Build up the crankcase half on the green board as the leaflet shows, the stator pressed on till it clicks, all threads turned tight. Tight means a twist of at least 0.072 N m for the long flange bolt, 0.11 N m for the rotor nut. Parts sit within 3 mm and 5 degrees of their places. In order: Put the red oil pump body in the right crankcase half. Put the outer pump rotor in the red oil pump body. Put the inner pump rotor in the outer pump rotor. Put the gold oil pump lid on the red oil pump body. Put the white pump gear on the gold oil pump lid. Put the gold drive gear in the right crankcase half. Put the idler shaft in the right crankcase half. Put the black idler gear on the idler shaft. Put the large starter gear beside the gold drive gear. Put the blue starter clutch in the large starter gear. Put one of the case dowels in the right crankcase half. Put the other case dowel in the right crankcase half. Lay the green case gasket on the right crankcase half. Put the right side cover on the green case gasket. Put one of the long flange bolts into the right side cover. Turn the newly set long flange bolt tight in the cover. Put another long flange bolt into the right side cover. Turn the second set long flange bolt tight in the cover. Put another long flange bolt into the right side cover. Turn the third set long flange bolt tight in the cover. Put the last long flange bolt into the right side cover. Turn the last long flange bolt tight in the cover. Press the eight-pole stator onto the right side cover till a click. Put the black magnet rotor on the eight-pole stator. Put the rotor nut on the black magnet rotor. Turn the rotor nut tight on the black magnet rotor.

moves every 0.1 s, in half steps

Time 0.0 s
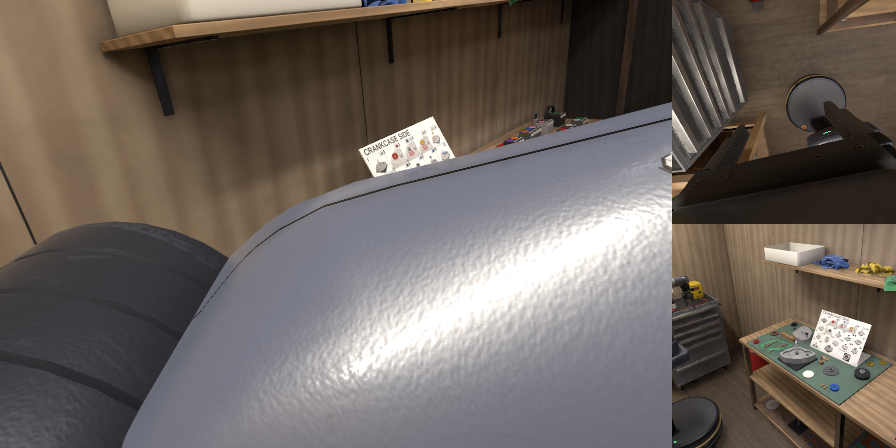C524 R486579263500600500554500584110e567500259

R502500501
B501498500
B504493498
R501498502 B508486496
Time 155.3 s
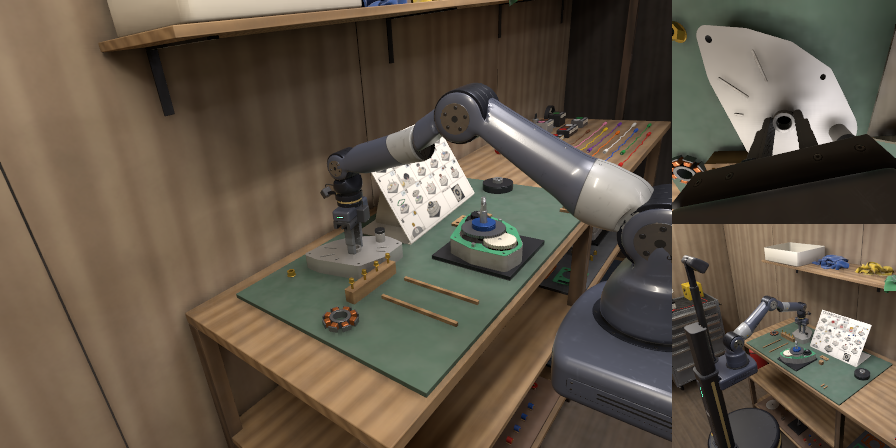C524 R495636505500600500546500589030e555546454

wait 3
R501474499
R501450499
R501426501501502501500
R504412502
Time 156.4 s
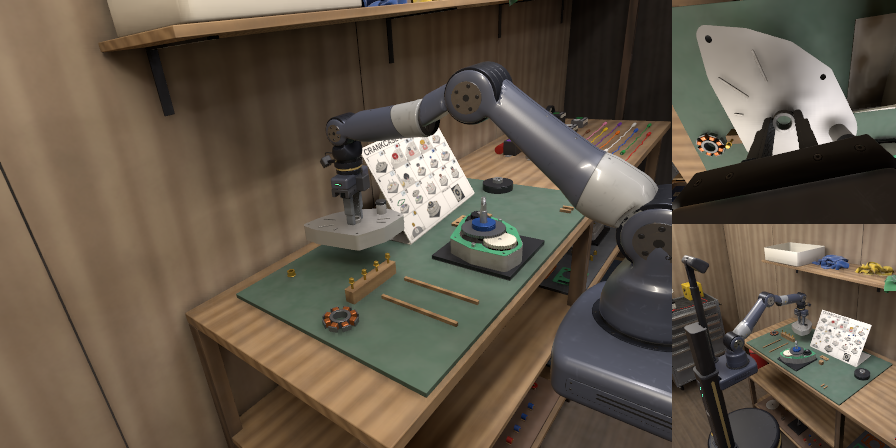C524 R498614504499600500551501586030e560536451

R536428497500518500500
R550426498500524500500
R562430497503532500500
R571438498503538500500
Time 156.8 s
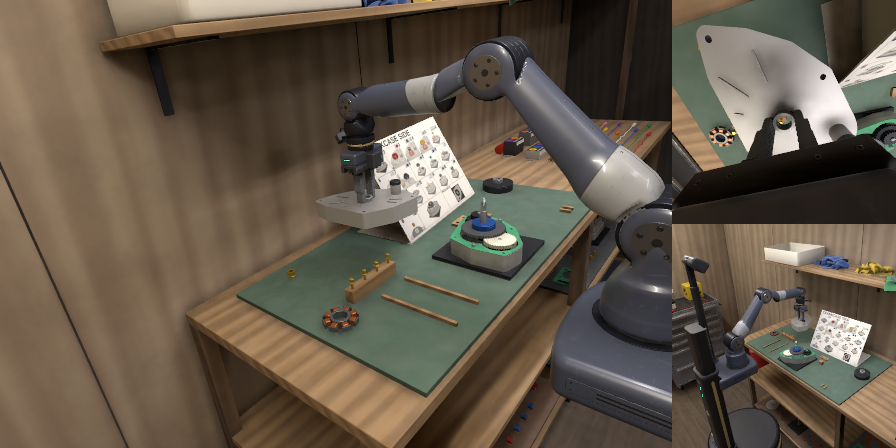C524 R508600504499600500566500575030e569526447

R568452497500536500500
R562462497500532500500
R570466496500536500500
R585464495501544499500
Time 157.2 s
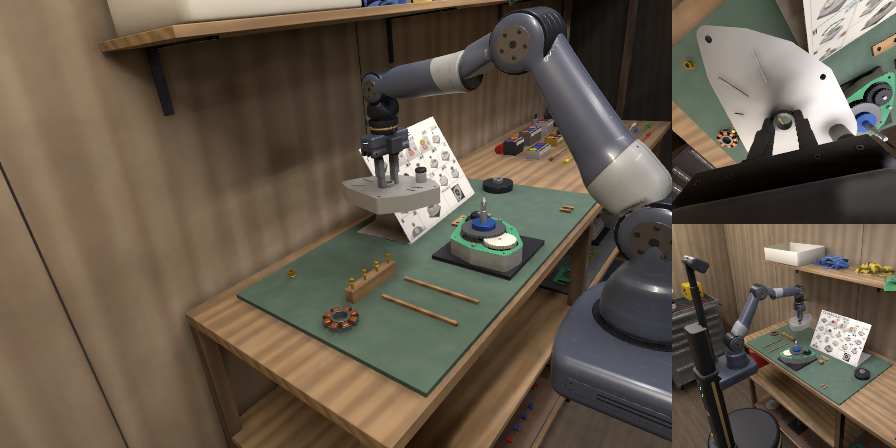C524 R520594503499600500582501557030e579517443

R595468494501548499500
R597472493500550500500
R597478493500550500500
R596484496500550500500
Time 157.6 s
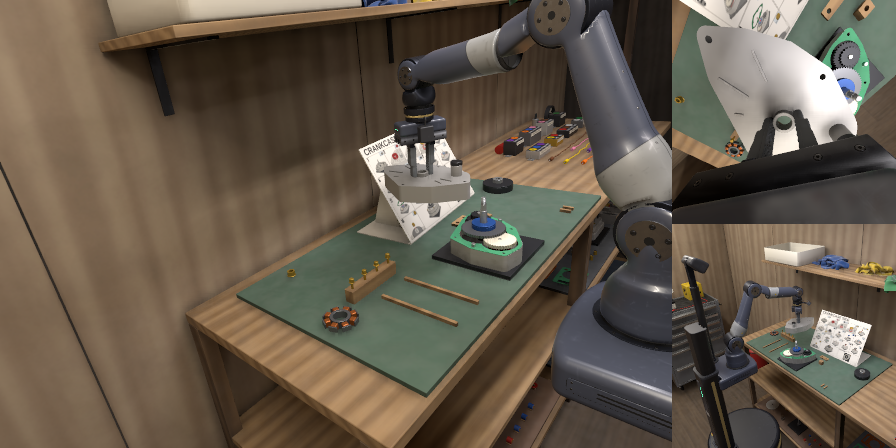C524 R543589502499600500599501517030e592508436

R598490494499552499500
R595494494499550499500
R598498495501550499500
R595500494501550499500
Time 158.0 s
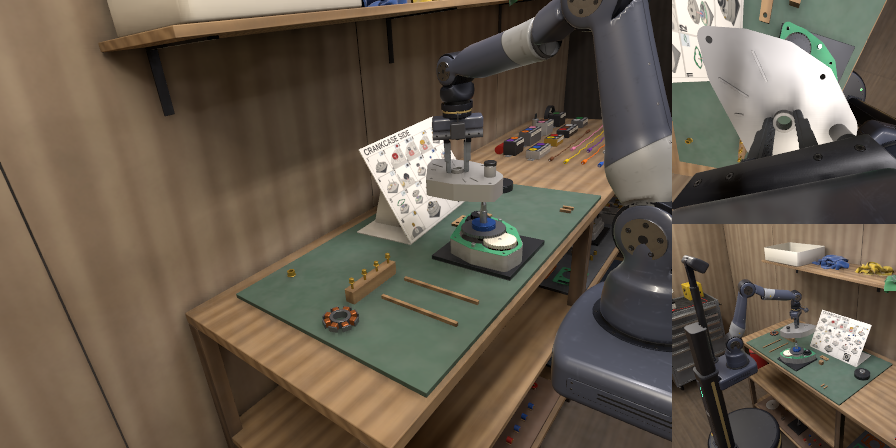C524 R564590501499600501597501476030e602503431

R577514495499540499500
R555532495499530499500
R530552497499516499500
R510562499
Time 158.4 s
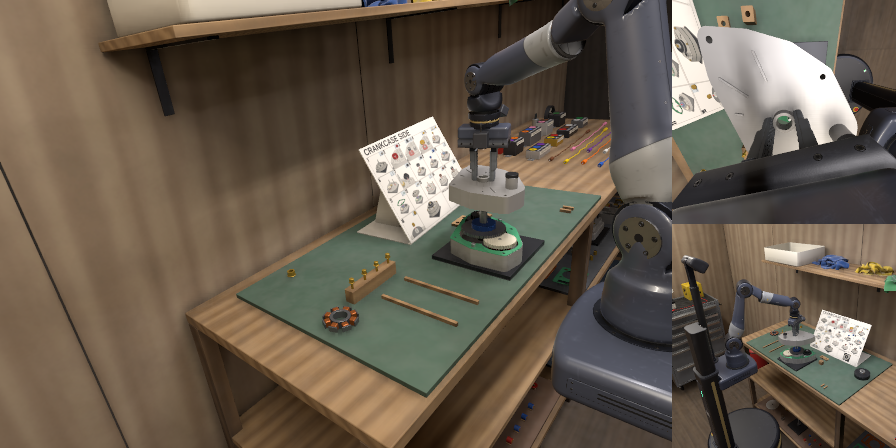C524 R577597501499600501588501453030e605503431

R501556499
R500538497
R500516497
R501498499
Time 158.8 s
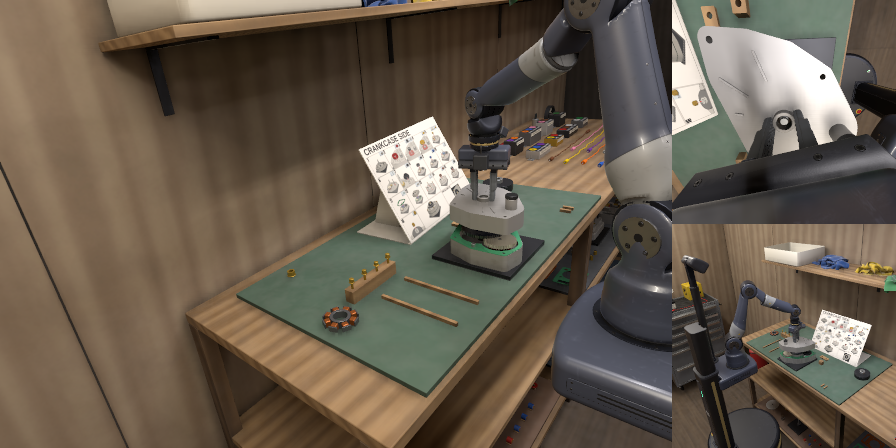C524 R577610501500600500588500453030e603505436

hold
hold
R501504499501500499500
R501520499503500497500
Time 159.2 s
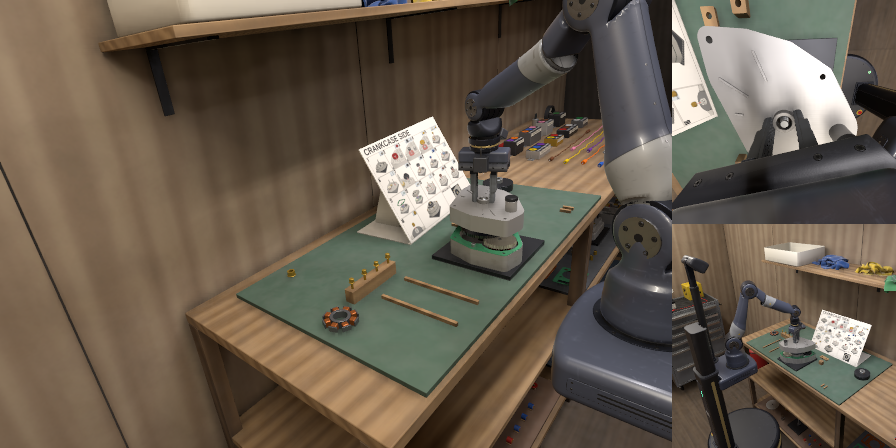C524 R577611501500600501588501453030e603505436

R502530496
R501528499
R501522499
R501512499
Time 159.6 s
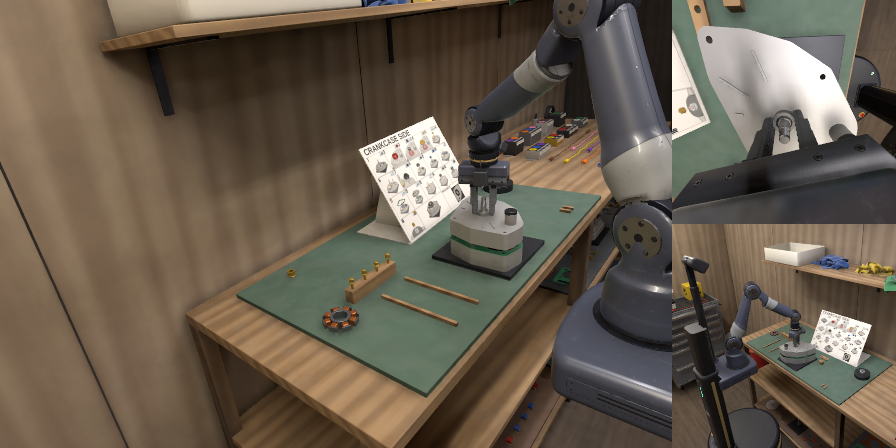C524 R577620501500600501588500453030e601507440

R502504496
R503502497
R501498499
R501496499
